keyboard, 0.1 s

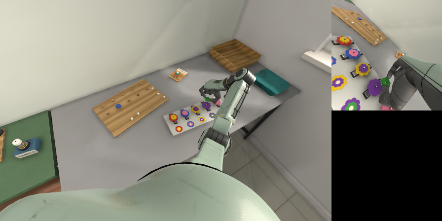R 254 687 584, -1 100 0, -72 0 70, 13, tips 23 33 129, 24 78 131, 8 54 76, -13 51 68. Base. Head 24 54. Camera 740, 0 81 59, 100 0 0

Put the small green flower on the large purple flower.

> d3 f2 s1 x13
